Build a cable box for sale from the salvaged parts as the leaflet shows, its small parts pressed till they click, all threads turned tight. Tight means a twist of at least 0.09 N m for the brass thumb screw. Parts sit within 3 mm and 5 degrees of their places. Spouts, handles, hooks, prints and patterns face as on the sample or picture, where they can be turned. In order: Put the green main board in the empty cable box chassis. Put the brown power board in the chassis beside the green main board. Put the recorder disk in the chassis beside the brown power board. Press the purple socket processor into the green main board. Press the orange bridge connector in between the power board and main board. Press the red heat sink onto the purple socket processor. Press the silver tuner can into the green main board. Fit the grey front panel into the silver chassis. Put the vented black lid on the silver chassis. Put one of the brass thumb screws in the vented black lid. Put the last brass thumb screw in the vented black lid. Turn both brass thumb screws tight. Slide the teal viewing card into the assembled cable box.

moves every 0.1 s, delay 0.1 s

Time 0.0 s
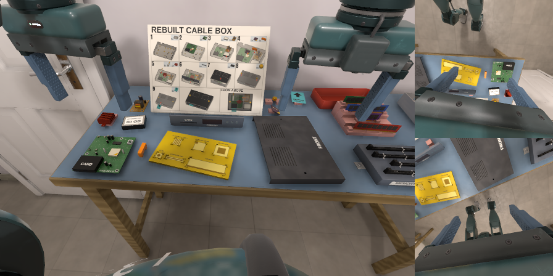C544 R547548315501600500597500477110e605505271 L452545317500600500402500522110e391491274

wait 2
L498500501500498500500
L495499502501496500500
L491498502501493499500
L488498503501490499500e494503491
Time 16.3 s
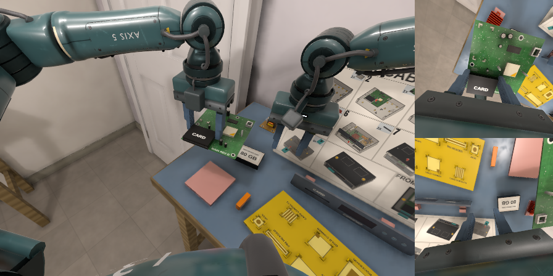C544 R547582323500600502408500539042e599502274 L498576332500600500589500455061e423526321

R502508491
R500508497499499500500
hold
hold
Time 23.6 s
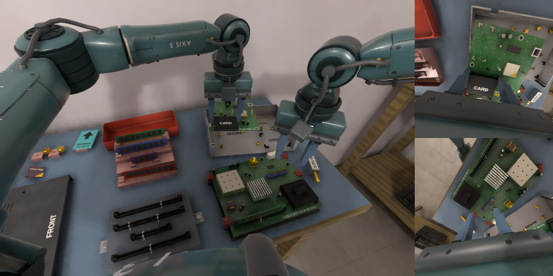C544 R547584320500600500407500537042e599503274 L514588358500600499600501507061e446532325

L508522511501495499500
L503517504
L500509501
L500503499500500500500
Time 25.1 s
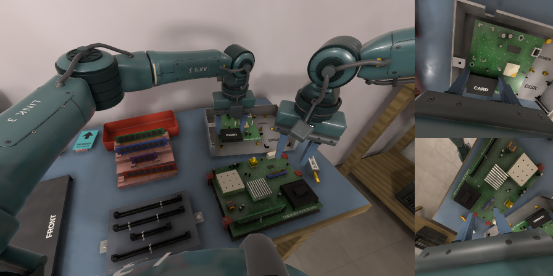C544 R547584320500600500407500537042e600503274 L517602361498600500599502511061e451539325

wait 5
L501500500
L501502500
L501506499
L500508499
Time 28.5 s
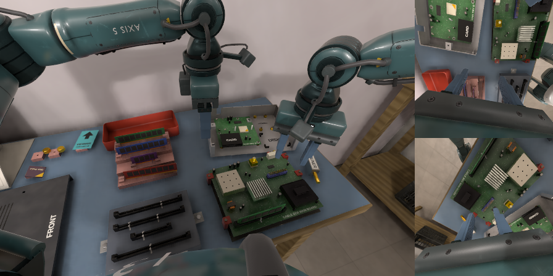C544 R547584320500600500407500537042e600503274 L499572333500600500492500400068e424526321

L501513497
L500510500
L500504501500500500500
hold
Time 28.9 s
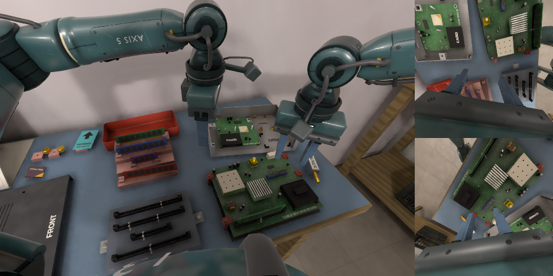C544 R547584320500600500407500537042e600503274 L499576332500600500483500401068e424528321

L500500500
hold
B499502502
B498506506
B497511510
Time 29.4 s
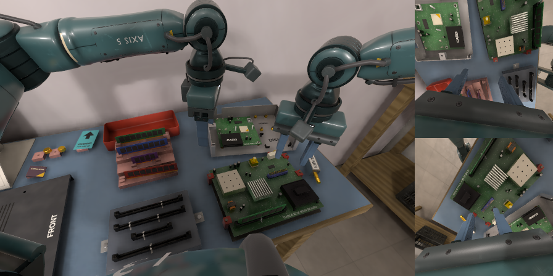C544 R547585320500600500407500537042e599503274 L499576332500600500483500401068e424528321

B496515514
B495518518
B494521522
B492524525
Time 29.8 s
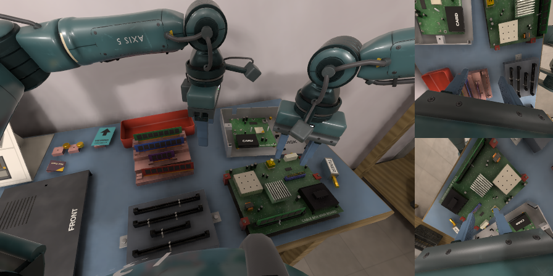C544 R547584320500600500407500537042e599503274 L499576332500600500483500401068e424528321

B491528528
B490531531
B490533533
B489534535
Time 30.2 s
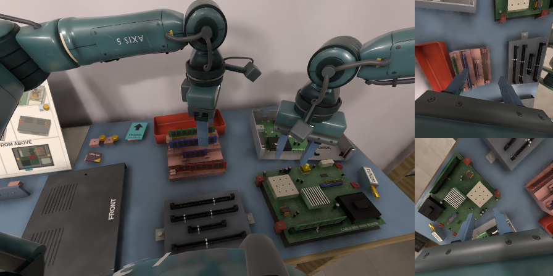C544 R547584320500600500407500537042e600503274 L499576332500600500483500401068e424528321

B489535536
B488536537
B488537538
B488537538
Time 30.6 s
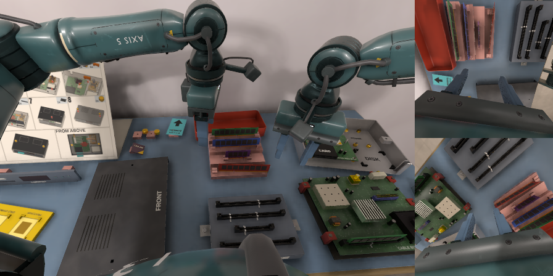C544 R547584320500600500407500537042e599503274 L499576332500600500483500401068e424528321

B488536536
B489535535
B489534535
B490532533
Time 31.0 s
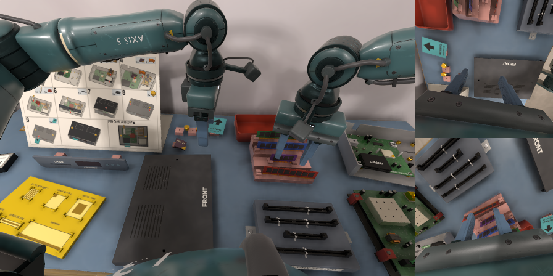C544 R547584320500600500407500537042e600503274 L499576332500600500483500401068e424528321

B491530530
B492528528
B492525525
B493521522
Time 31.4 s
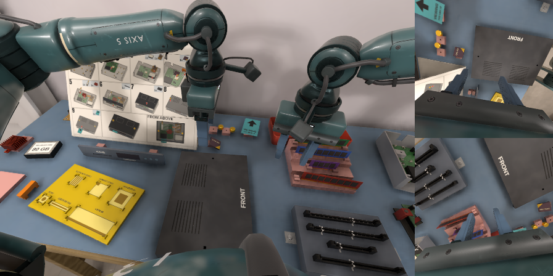C544 R547584320500600500407500537042e600503274 L499576332500600500483500401068e424528321

B495517518
B496514514
B497510509
B498506505
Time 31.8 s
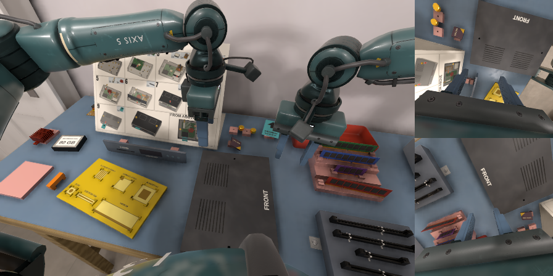C544 R547584320500600500407500537042e600503274 L499576332500600500483500401068e425528321

B500502503
B501503503
B502506506
B502511511
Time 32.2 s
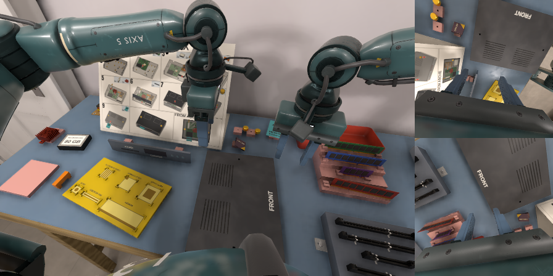C544 R547585320500600500407500537042e599503274 L499576332500600500483500401068e424528321

B503515516
B504519519
B505522522
B506526525
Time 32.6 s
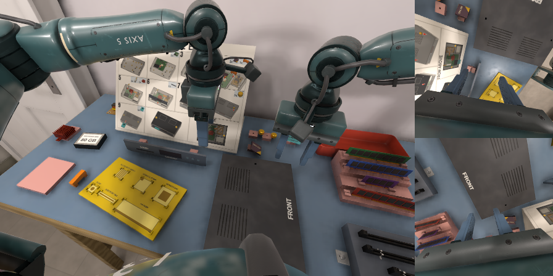C544 R547584320500600500407500537042e599503274 L499576332500600500483500401068e424528321

B507529529
B507531532
B507533534
B507535535
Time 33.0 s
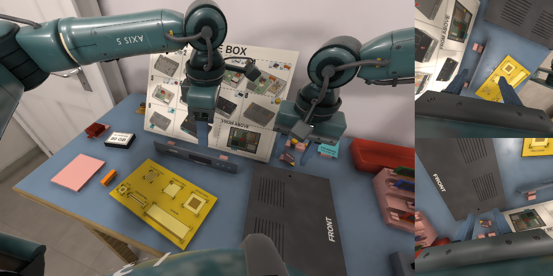C544 R547584320500600500407500537042e599503274 L499576332500600500483500401068e424528321

B508536536
B508537538
B508538539
B508538538
